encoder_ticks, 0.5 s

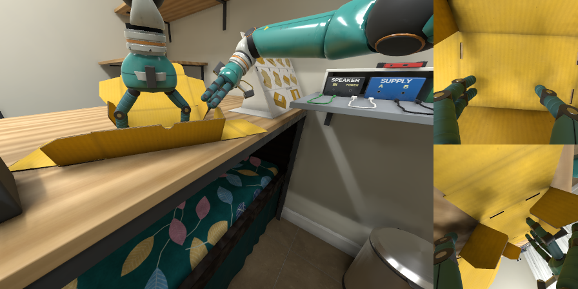R joints 94 31 -46 41 -73 91 33, 609 -27 886, -26 64 -73, -94 -1 33, 126, tips 0 -88 138, 12 103 128, -12 103 128. L joints 113 48 -89 100 -94 79 2, 519 80 867, 16 9 -98, 25 -97 -4, 99, tips 0 59 145, 12 -58 147, -12 -57 147. Torso joints 416. Base. Head -7 25. Camera 192 -11 979, 90 -11 -42, -12 -99 0
3116,2400,1524,2517,1213,3082,2427,126,0,-88,138,12,103,128,-12,103,128,3339,2594,1040,3190,974,2951,2074,99,0,59,145,12,-58,147,-12,-57,147,416,0,0,2048,1969,2331

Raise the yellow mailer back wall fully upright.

3119,2398,1524,2508,1213,3084,2423,126,0,-89,139,12,103,128,-12,103,128,3322,2586,1032,3185,956,2937,2078,100,0,60,145,12,-58,147,-12,-58,147,415,0,0,2048,1967,2331
